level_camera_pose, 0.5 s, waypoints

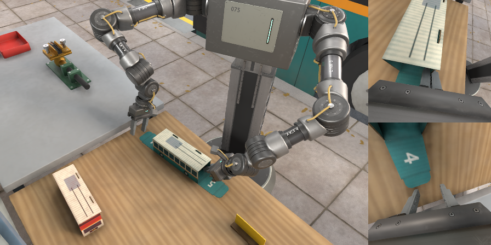R -192 916 917, -23 94 -25, -64 -34 -69, 52. L 91 923 719, -52 71 48, 68 0 74, 1. Base. Camera 1741, 0 69 73, 100 0 0
R452729479477594475436466431052 L523731430448571548568500574001 B500500500

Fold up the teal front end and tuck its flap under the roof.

R454729478477594475436466431052 L523731430448571548568500574000
